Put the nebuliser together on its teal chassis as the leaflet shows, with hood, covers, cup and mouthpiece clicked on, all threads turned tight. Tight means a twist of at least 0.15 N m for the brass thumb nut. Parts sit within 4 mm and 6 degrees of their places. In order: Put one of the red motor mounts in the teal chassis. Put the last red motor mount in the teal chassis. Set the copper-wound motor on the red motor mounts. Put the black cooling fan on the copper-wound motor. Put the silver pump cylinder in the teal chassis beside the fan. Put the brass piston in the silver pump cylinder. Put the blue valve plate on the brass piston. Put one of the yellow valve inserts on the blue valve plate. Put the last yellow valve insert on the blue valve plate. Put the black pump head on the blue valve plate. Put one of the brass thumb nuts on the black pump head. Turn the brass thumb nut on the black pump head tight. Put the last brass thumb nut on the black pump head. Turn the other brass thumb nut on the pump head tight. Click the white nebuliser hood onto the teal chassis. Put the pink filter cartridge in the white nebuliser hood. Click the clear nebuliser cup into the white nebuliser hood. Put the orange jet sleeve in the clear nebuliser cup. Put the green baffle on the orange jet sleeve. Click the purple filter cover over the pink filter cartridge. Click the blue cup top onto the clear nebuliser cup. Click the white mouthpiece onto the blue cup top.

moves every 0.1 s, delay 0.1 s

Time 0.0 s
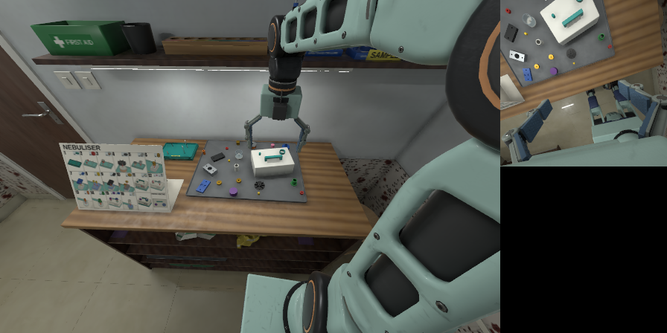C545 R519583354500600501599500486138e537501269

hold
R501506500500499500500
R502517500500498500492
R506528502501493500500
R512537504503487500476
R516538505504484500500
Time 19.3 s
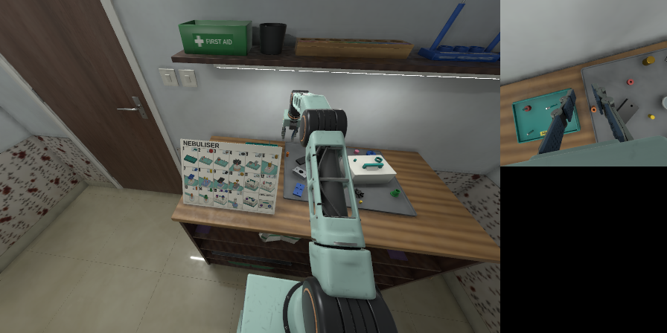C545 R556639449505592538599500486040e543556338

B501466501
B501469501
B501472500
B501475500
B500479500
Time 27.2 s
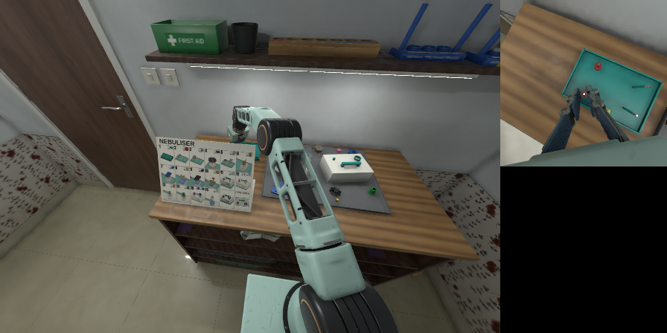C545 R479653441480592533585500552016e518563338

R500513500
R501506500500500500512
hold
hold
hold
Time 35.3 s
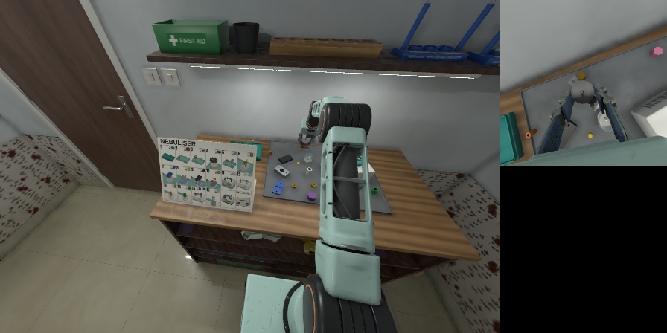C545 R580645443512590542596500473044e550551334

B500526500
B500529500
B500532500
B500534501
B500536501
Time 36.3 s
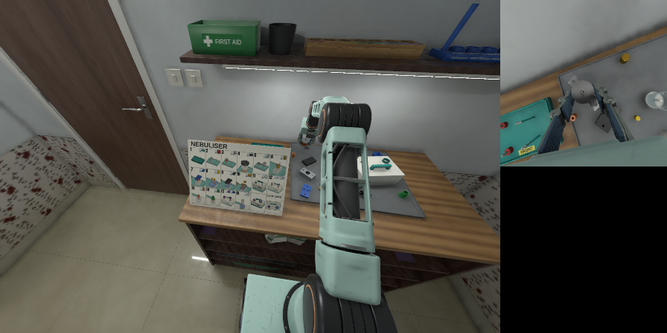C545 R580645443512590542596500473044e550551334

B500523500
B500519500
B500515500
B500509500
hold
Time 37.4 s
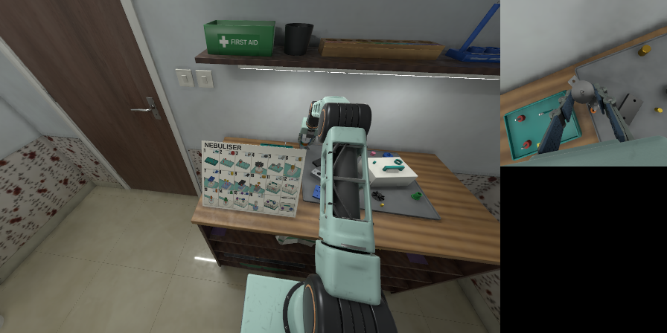C545 R580645443512590542596500473044e552551334

R473487499500506500500
R459484499500508500500
R453487498500510500500
R449491498500511499500
R447494498500511499500
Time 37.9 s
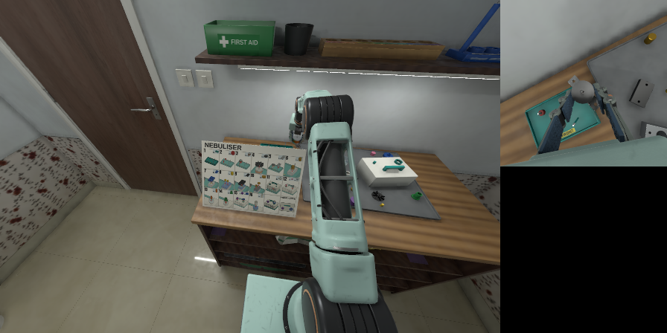C545 R561639443517590540592501460044e533547333

R447497498500511500500
R450501498501511500500
R451507498501510500500
R455512498500509500500
R471516499500506500500
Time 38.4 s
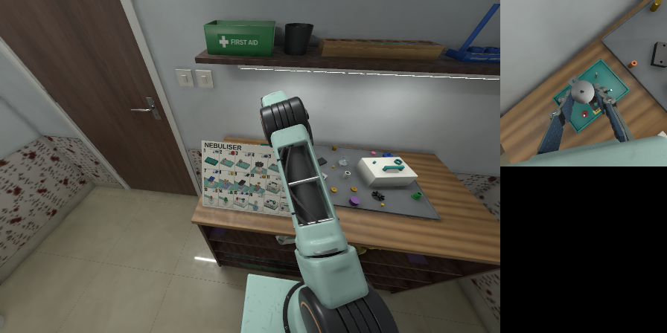C545 R533640442525590536581501442044e514553333

R487518499
R497511500
hold
hold
R500499500500501500500
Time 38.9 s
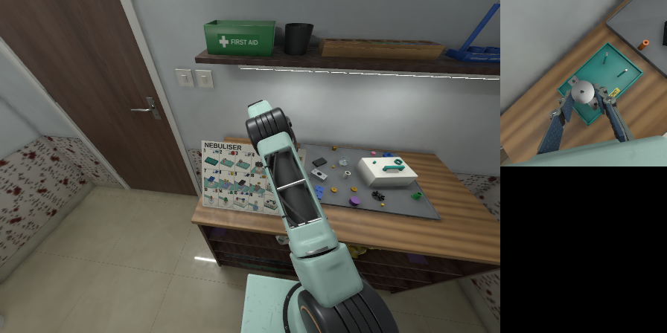C545 R527646442526590535579501439044e511556334

hold
R500501499
R500505499
R499507500
R499506500
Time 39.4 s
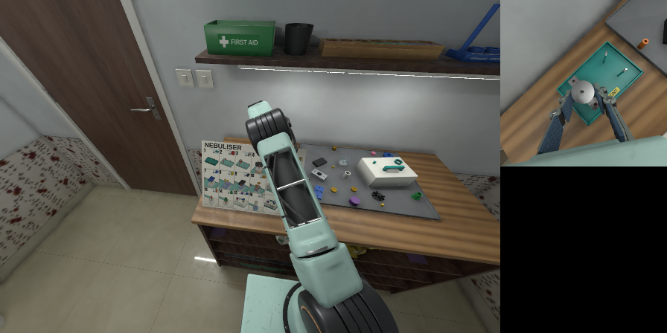C545 R527648442527590535579501438044e511558334

R500504500
R500504500
R500504500
R500503499
hold
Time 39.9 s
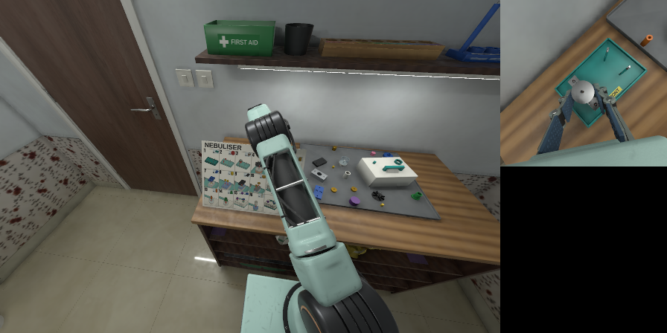C545 R527651442527590535579501438044e510559335

R500499500
hold
hold
R500502500
R500505500
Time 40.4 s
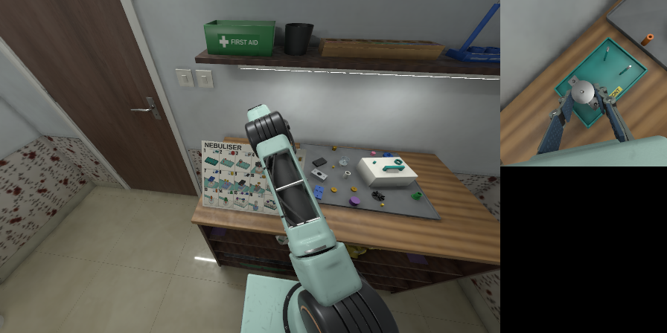C545 R527652442527590535579501438044e511559335

R500504500
R500502499500500500512
hold
hold
R500501500
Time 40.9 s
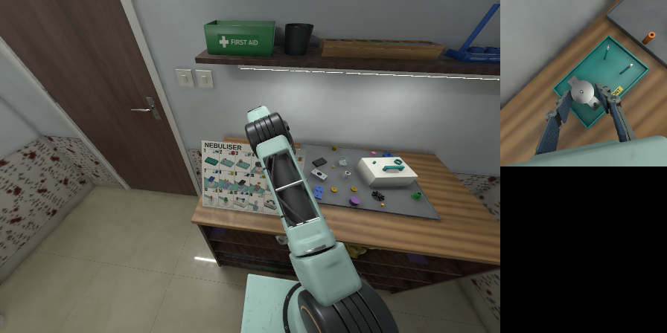C545 R527653442527590535579501438057e510560335

hold
hold
hold
R500488500
R500476500
R503467498
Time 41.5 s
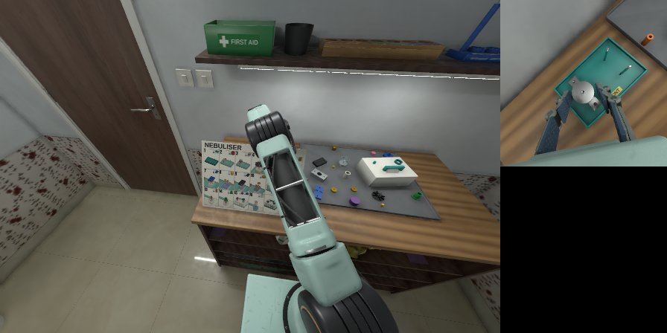C545 R527648442527590535579501438057e511557334

R509466494
R522467487499501501500
R533469481499501501504
R540473477498500501500
R541478475498500501506
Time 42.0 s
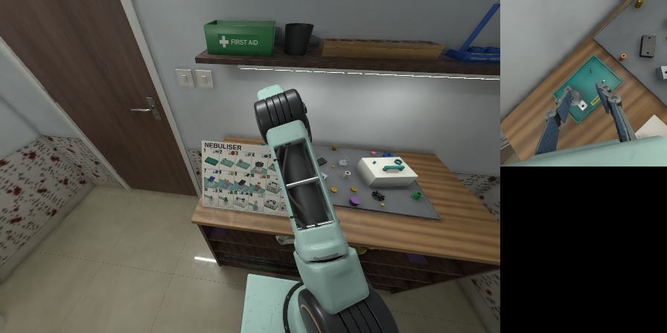C545 R538632435526590534578501438060e515544329

R544481474498500501500
R544484474498500501503
R546486473
R545489473498501501500
R545491473497501501500
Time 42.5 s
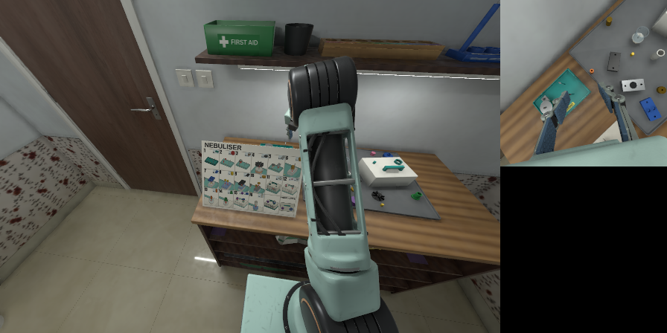C545 R565622419524592532578501438066e530526317

R546493473497500501505
R547496472
R547499472498501501500
R545502473
R545504473498500501504
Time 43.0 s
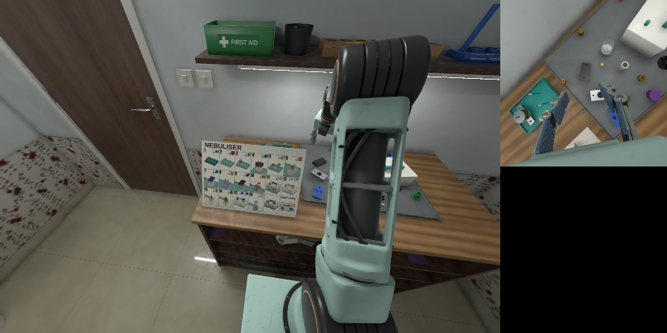C545 R590621403522593529578501438071e543520310

R546506472498500501500
R546508472498500501500
R545509473
R545510474499500501500
R545512472498501501500
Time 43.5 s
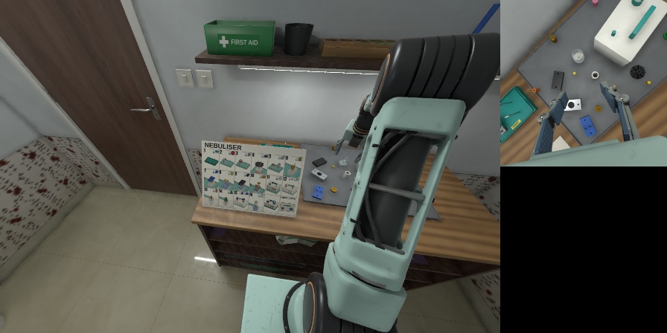C545 R616625388520594527578501438075e557519306

R545513473498501501500
R544515474
R544517473499500501500
R543519474499500501500
R542521475498500501500
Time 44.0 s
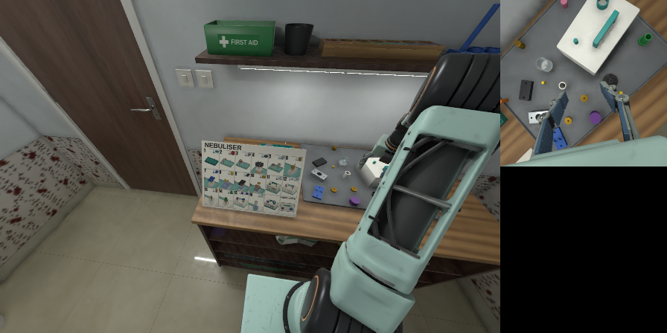C545 R640634373518595524578501437075e572524304

R538526477
R531530481
R520530488
R508526495500500500500
R501515499
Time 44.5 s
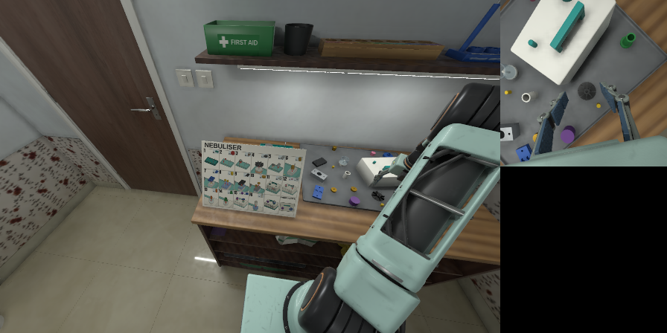C545 R654649364517596522578501438075e585533305

R500504500
hold
hold
R500507499
R501514499500499500500
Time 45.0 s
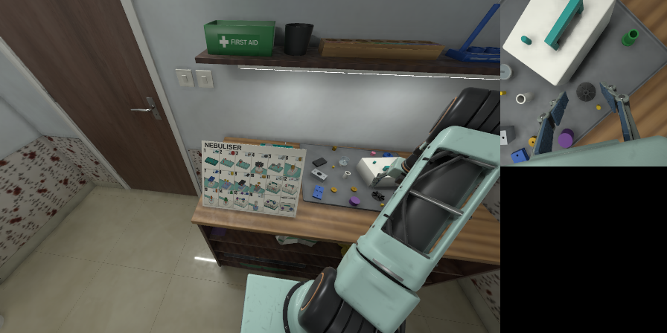C545 R654651364518596522578500438075e585534305

R501519499
R500518500
R499515500
R500510500
R500506499
